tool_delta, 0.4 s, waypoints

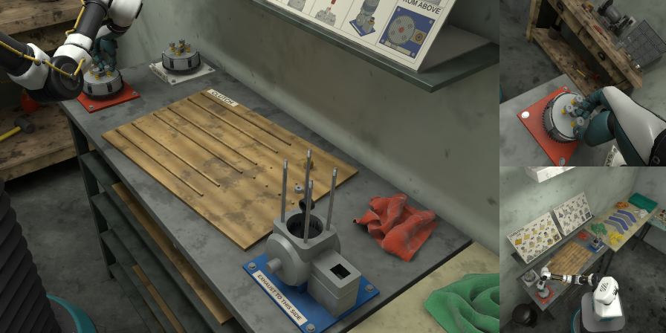R -410 661 1327, 0 100 1, -82 0 57, 19, tips 15 29 125, 24 64 126, 7 64 126, -10 40 66, -21 39 59. Base. Camera 759, 0 61 79, 100 0 0

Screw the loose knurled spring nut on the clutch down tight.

R500500500500501500488t500506500i500494500m500494500r500500500l501499500 B500500500
